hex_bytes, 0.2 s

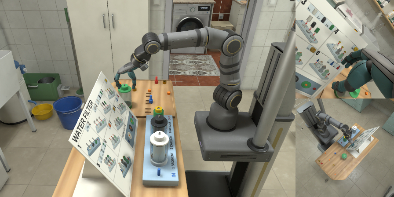R -91 470 817, 1 100 0, -98 1 22, 47, tips 12 9 104, 20 69 105, 5 69 105. Base. Camera 684, 0 55 84, 100 0 0

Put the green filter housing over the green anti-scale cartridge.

5DD8C58678007FD6B0679800800800800800800800800800800800800
